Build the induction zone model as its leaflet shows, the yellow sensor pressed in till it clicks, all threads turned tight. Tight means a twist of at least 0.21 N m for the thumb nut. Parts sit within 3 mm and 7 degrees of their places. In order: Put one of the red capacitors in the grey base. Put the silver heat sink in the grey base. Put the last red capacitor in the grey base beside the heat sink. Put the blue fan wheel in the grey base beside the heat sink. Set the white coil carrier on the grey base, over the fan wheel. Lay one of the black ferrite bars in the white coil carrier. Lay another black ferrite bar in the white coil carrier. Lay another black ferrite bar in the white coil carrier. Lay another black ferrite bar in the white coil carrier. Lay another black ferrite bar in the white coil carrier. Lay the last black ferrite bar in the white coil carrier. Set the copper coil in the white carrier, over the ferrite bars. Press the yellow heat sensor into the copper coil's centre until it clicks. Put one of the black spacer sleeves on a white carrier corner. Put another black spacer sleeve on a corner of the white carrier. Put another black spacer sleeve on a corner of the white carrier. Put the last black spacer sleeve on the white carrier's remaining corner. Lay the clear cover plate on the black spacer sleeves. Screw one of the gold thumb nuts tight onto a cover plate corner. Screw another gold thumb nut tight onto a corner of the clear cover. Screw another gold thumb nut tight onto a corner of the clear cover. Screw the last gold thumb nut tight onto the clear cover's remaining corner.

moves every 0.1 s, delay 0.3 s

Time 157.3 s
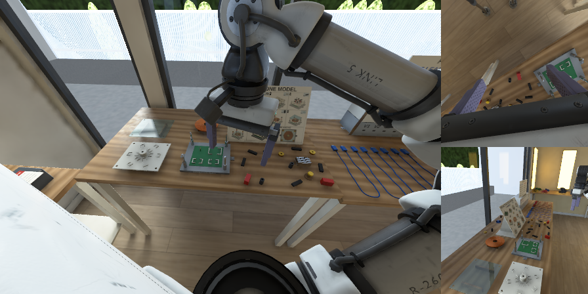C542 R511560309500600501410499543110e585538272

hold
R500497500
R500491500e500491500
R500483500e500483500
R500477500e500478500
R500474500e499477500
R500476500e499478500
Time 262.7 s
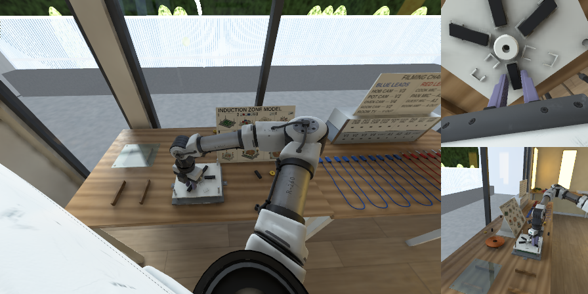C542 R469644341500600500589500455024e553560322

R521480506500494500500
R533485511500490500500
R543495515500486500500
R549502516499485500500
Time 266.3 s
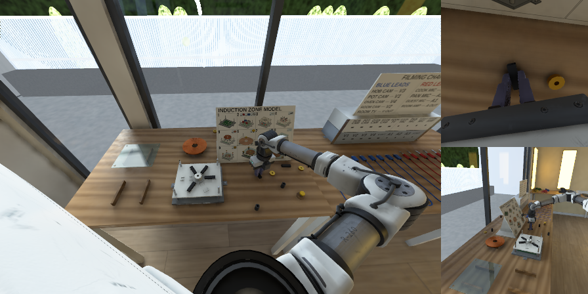C542 R550657367500600500592500539014e588575289

R499481499
R493470497
R485463494500499500500
R471467489500498500500
R459476485499497500500
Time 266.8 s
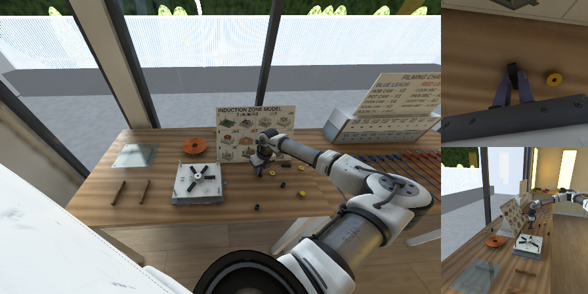C542 R550651367500600500592500539014e588570288

R451486482499496500500
R448493481499496500500
R448496480500496500500e490498516
R448497480500495500500
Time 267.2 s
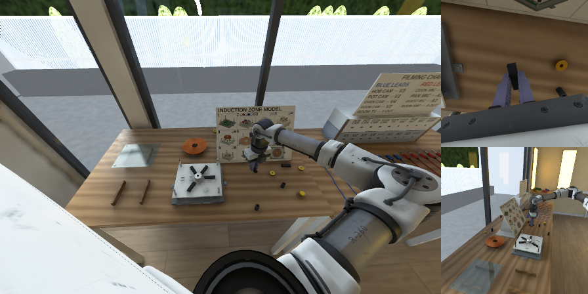C542 R536639362500600500591500542014e586563290

R448497480500495500500
R448496481500496501500
R448496481500496501500
R449497481499496500500
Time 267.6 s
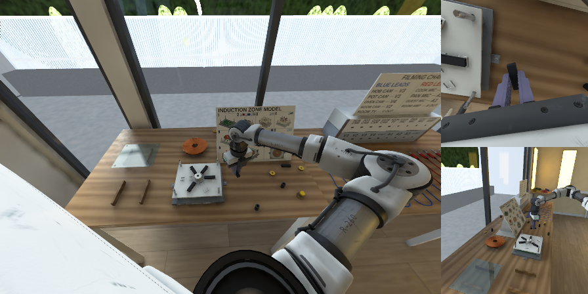C542 R513637353501600500588499548014e580562298

R453500482499496500500
R459504484500497500500
R475511490
R490515496500499501500
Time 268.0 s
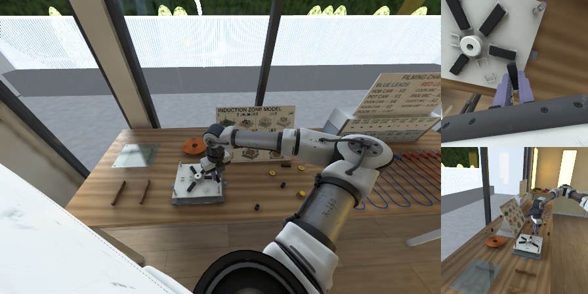C542 R491636345500600500585500553014e570560310

R498511499
hold
hold
hold
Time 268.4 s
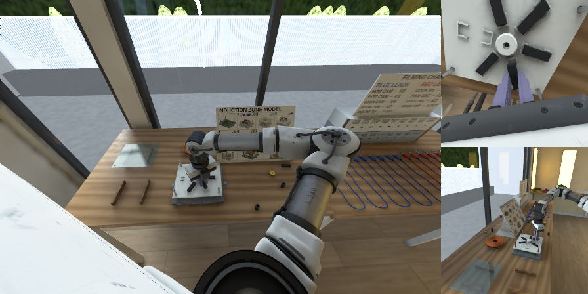C542 R482641341500600500583500555014e566563314

R500501501
R501503501
R501505501
R500504500
R500504500
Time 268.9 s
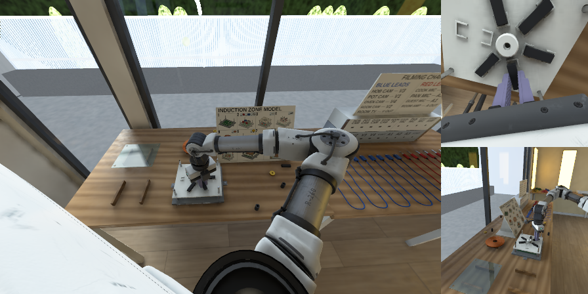C542 R482641341500600500583500555014e566563314

R500504500
R500504500
R500504500
hold
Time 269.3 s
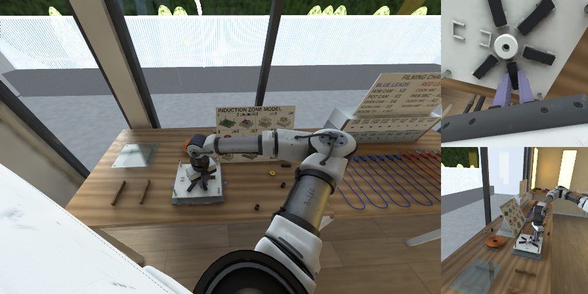C542 R482643342500600500583500555014e566564314

R500500500
hold
hold
hold
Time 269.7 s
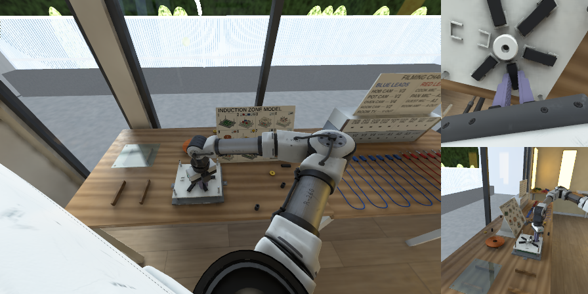C542 R482644342500600500583500555014e566564314

hold
hold
R500500500500500500510
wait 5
R500499500
R500492500
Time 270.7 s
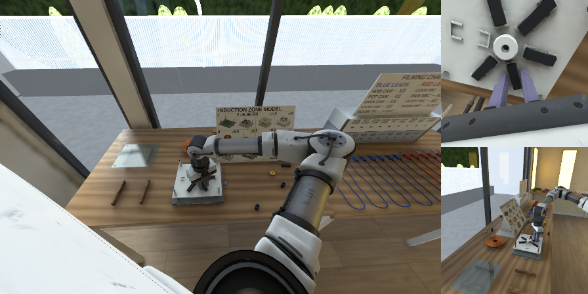C542 R482644342500600500583500555024e566564315

R503485501500501500540
R515480505501502500500
R528481511503504500500
R540490515504507500500
R548499518504508500500
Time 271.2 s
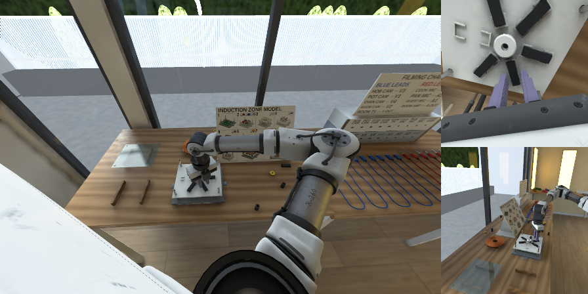C542 R485638342500600501584500554024e568561312

R551504519504509500500
R551505519505509500500
R551505519505509500500
R551504520505508500500
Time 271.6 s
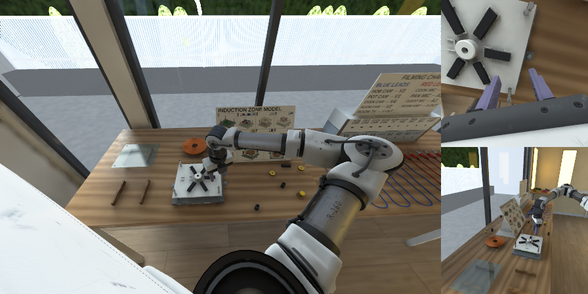C542 R507637351500600507591497542064e579560299

R551504520505508501500
R551504519505508501500
R551504519505509501500
R551504519505509501500
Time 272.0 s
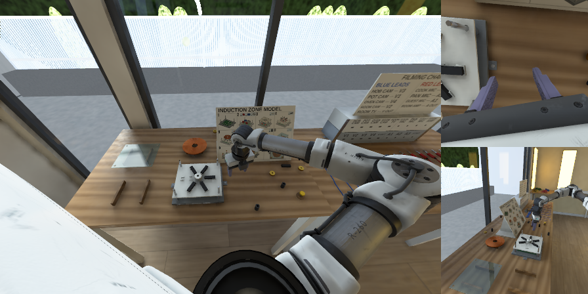C542 R529638359500599515595495530064e587561287

R551504520505508501500
R551504520505508501500
R551504519505509501500
R551504519505509501500
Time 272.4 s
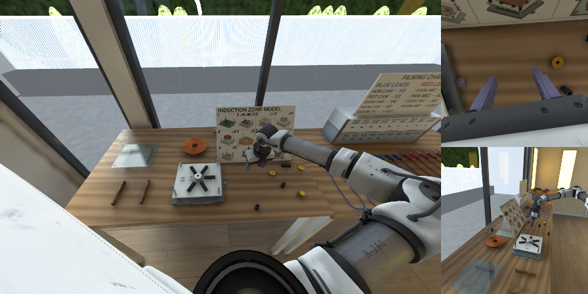C542 R548640367500598521598495520064e592565278

R551504520506508501500
R551504519506508502500
R548503518505508502500
R543503517504507502500
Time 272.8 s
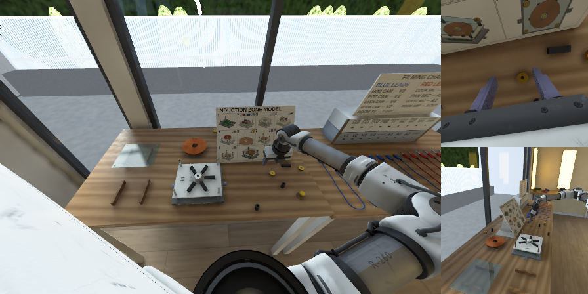C542 R570642375501596527600497507064e595570274

R532502513503505501500
R521502508503504500500
R510500504502502500500
hold
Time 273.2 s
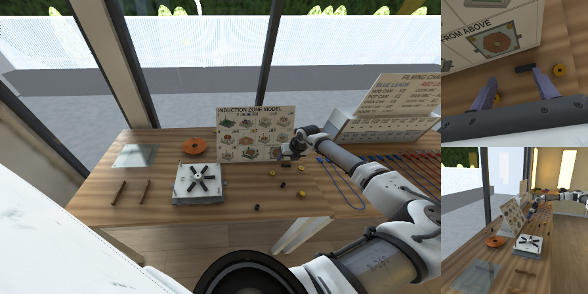C542 R589643382501594533600500496064e595575274

hold
R500500500
R500501500
R500506500
R500513499500499500500
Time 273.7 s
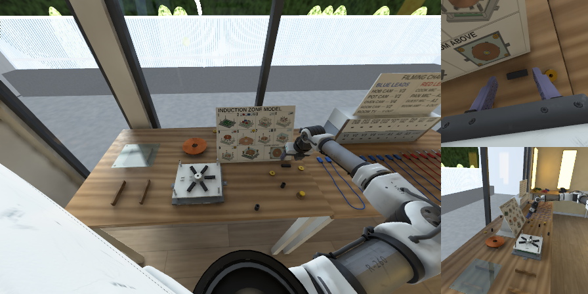C542 R591643383502594534600500495064e595575274

R501520498500498500500
R501525497500498500500
R500522498500498500500
R500517499500499500460
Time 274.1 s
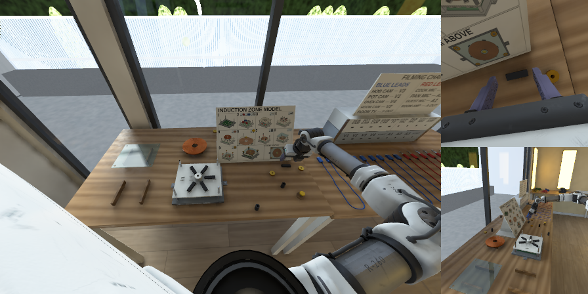C542 R591648382501594534600500496064e595578274

R500509500500500500460
R500503500500500500460
hold
R500500500500500500460
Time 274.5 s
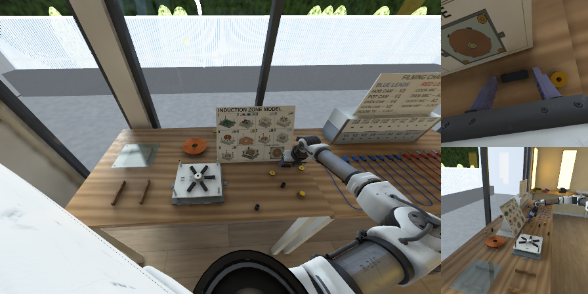C542 R591656382501594534600500498064e595582274

R500500500500500500460
R500500500500500500490
R500500500500500500490
R500500500500500500490
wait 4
R500492500
R498482500
R493470499
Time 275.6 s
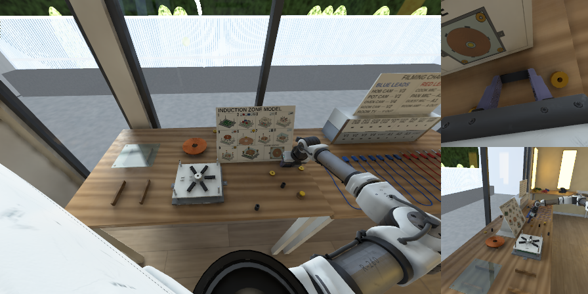C542 R591656382501594534600500498049e595582274

R484464496
R470468493
R457478490500499500500
R450489488
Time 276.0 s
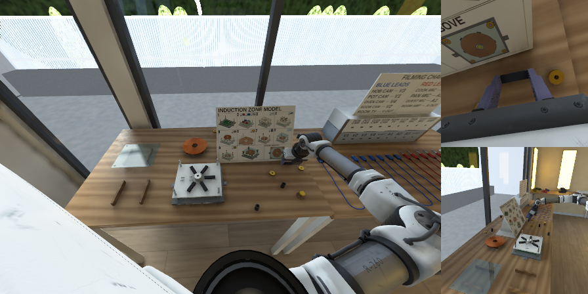C542 R589647382501594534600500498049e596575273

R448495488499499500500
R446498488e498496506
R446499488500499500500e497495508
R446499487500498500500e495494512
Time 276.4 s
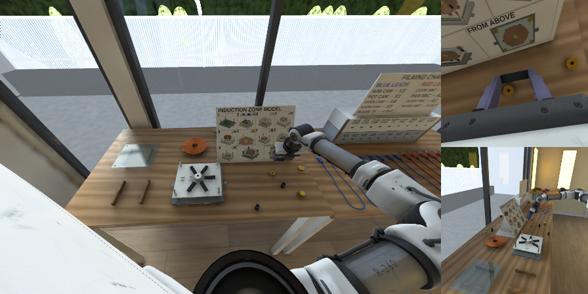C542 R571638377501594535600500499049e595569272

R447498487
R447498488
R447498488500499501500
R446498487
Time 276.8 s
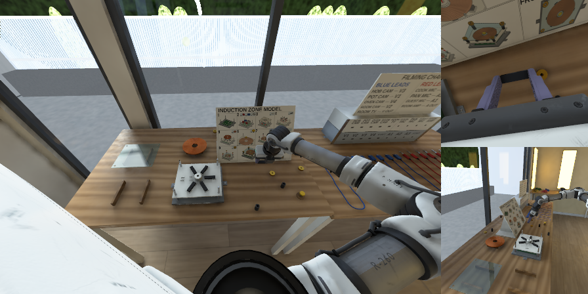C542 R548638372501594534600499501049e593566277

R446498488500499500500
R447499488499499500500
R447499488499498500500
R447498488
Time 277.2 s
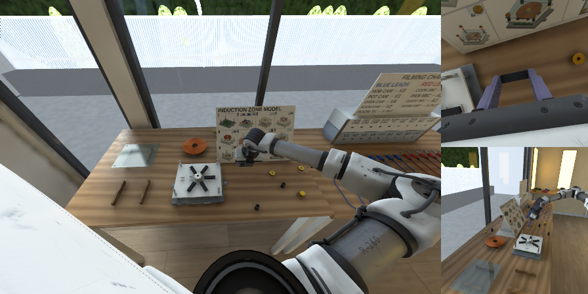C542 R524637366499594535600500502049e588564287

R447497488500499500500
R447498488500499500500
R446498488
R446498488500499500500
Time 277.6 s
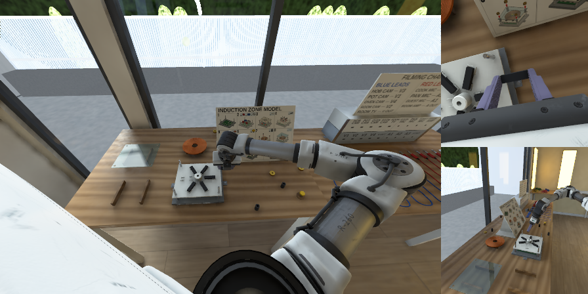C542 R502636361499594534600500503049e578563301

R448498488
R451498489500499500500
R455499490
R469504493500499500500
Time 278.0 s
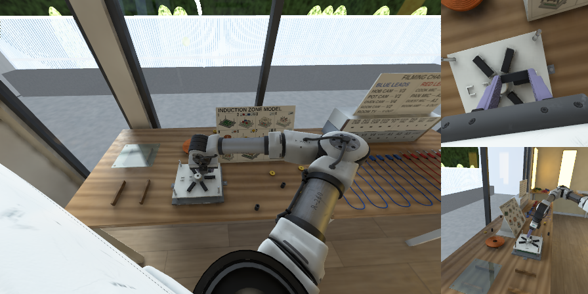C542 R476635355499594534600500505049e563563316

R484508496
R494506498
hold
hold
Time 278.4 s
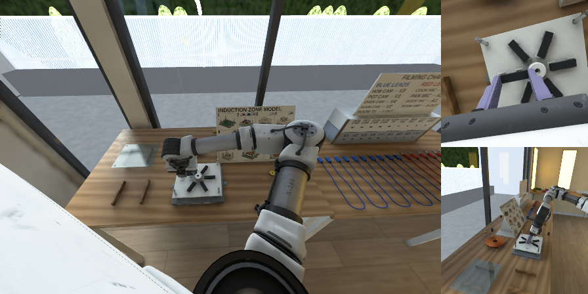C542 R462637352499594534600499506049e551564324

hold
R500501501
R500503501
R500505501
R500506501
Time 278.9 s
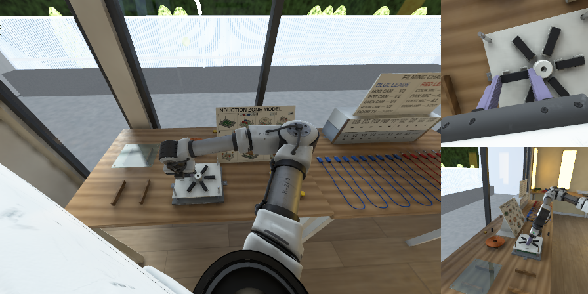C542 R461637352498594534600500506049e550564325

R500506500
R500506500
R500505500
R500505500
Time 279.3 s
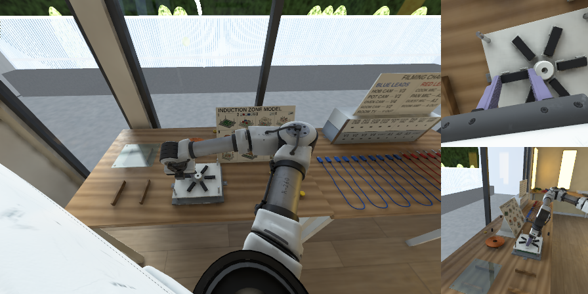C542 R461639352498594534600500506049e550566325

R500504500
R500504500
R500504500
R500504500
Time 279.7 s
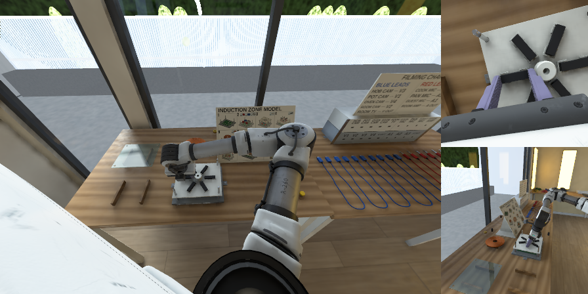C542 R461642352498594534600500506049e550567325

R500504500
R500500500
hold
hold
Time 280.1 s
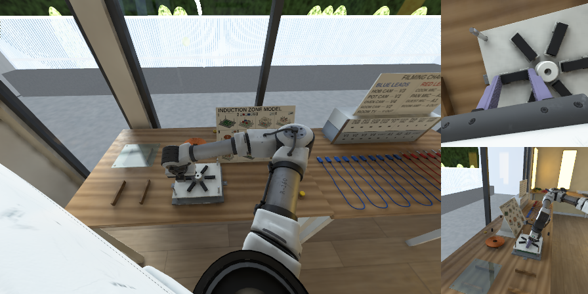C542 R461643352498594534600500506049e550568326

hold
hold
hold
R500500500500500500510
R500500499500500500504
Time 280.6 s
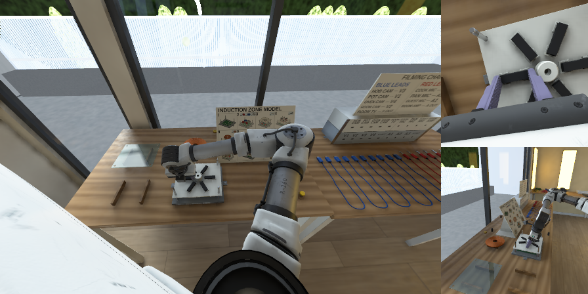C542 R461643352498594534600500506049e550567326

hold
R500500500
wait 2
R500498500
R500490500
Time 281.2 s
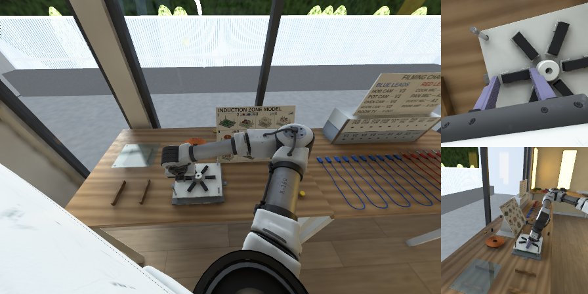C542 R461643352498594534600500506053e550567326

R500481502500502500518
R500471510498507502500
R500470520496515505500
R501485533494525508500
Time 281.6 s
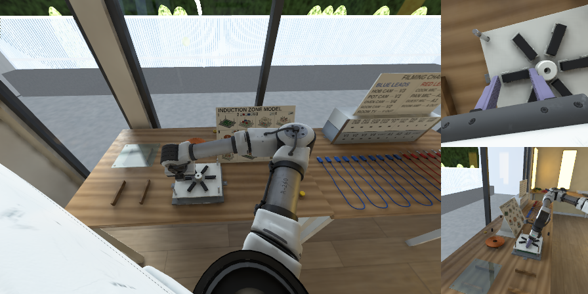C542 R461639352499594534600500505053e550565325

R501501543493533509500
R501508547492536509500
R501509547492536508500
R501509547492536507500
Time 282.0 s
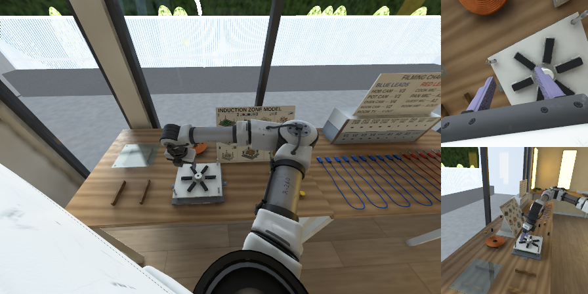C542 R462632365499597526595509471071e548566326

R501509548492537506500
R501509548493537504500
R502510546493536503500
R501510541493535502500
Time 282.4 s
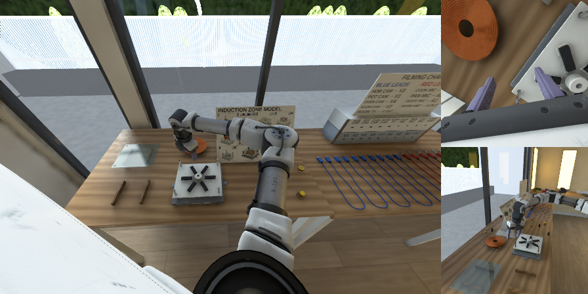C542 R462636386499599513565511425071e539573331

R501512533494531501500
R500513519496523500500
R500512508498514500500
R500507502500507500500
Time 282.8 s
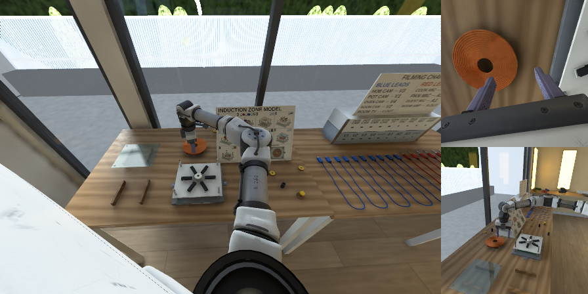C542 R463640402500600502519502402071e523578335

hold
hold
R500507502
R500515503
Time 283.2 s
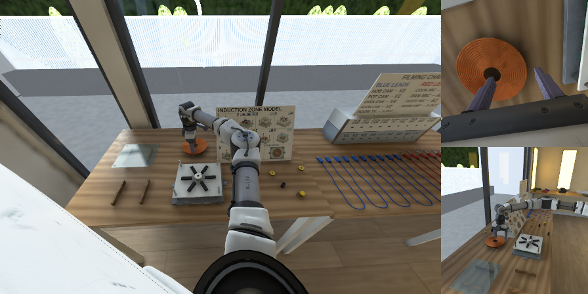C542 R463644404500600500505500400071e520580335

R499519502
R499518502500499500460
R500511501500499500460
R500504500500500500460
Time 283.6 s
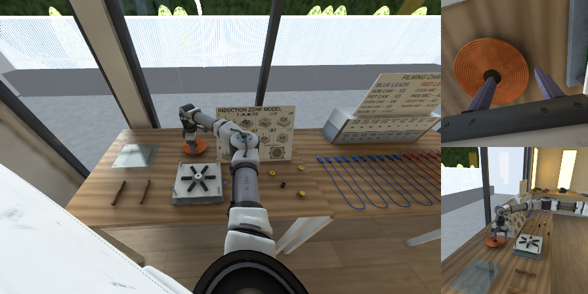C542 R463649405500600500505500400071e519582335

hold
R500500500500500500460
R500500500500500500490
R500500500500500500490
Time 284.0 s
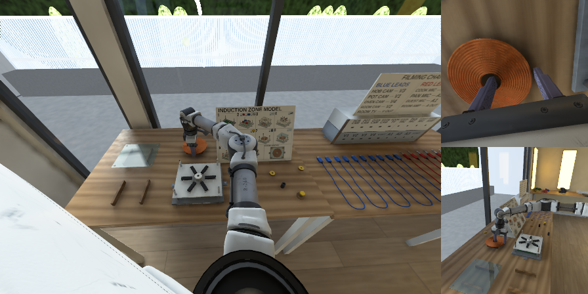C542 R462652406500600500506500400058e518584336

R500500500500500500490
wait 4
R500492499
R502483495500499500500
R506476481501495500500
R510473467501492500500
R513473457500490500500
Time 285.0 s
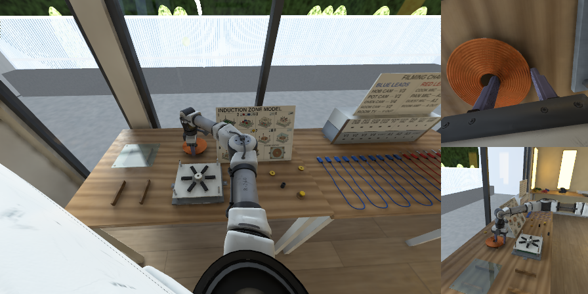C542 R463650405500600499506499400058e519582335

R514472453500489500500
R514472452500488500500
R514472452499488500500
R514473451499488500500e536489482
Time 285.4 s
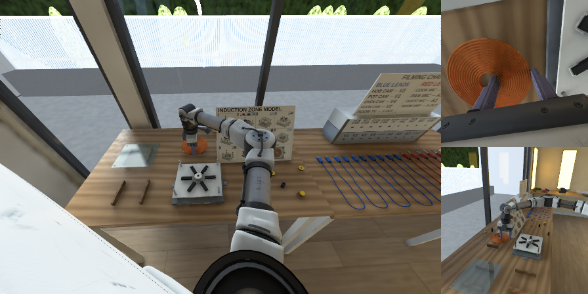C542 R467639390500600500518500402058e537575331

R515478450500488500500e534490481
R515489449500488500500e532495481
R515502449499488500500e530500481
R514514452499488500500
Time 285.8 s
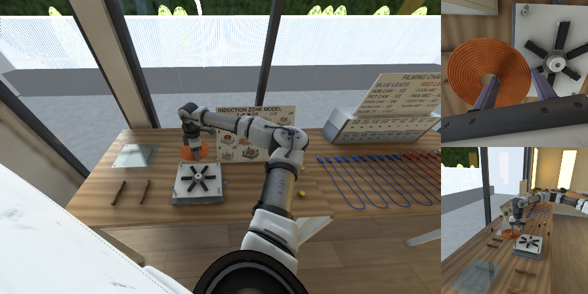C542 R473628370500600500535500406058e553569324

R512520458500490500500
R508519472500493501500
R504515486
R501509495
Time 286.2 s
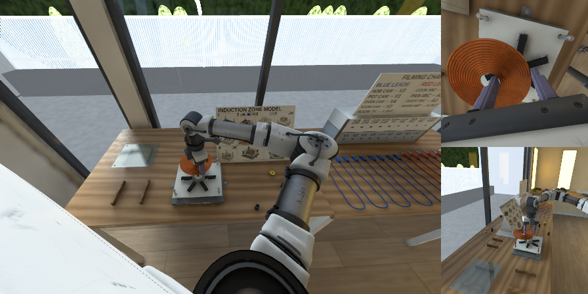C542 R479631349501600500551500414058e564570317

hold
hold
hold
R501499499
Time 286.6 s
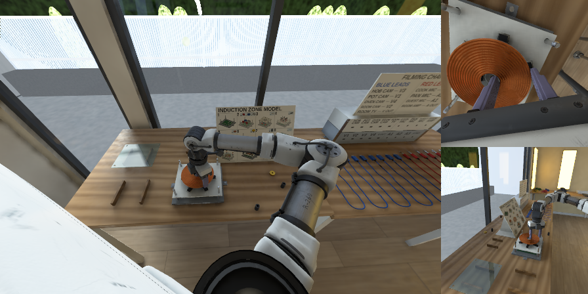C542 R481637344500600500555500416058e566573315

R501501499
R501503499
R501503499
R500503500
R500503500
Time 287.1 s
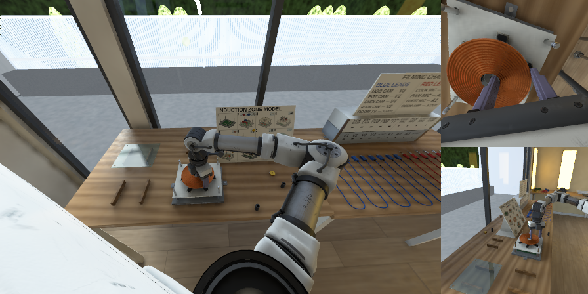C542 R481637343500600500555500416058e566573315

R500502500
R500502500
R500501500
R500499500
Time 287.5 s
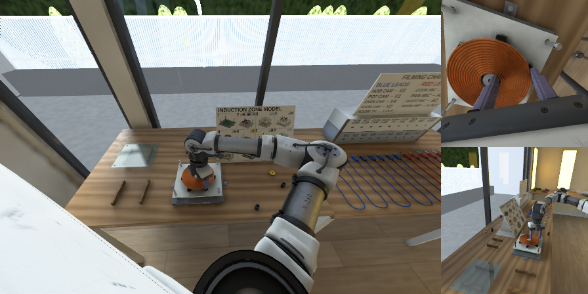C542 R482639343500600500555500416058e567574315

hold
hold
hold
hold
hold
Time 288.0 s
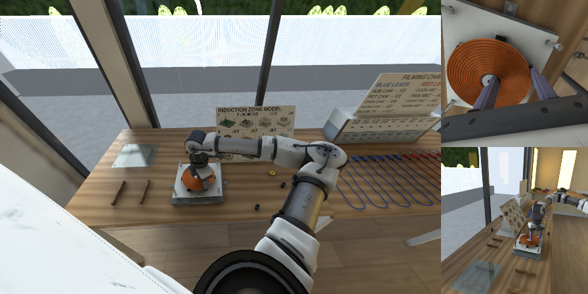C542 R482640343500600500555500416058e567574315

R500500500500500500510
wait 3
R500499500
R500494500
R501486500500500500470
R511480499
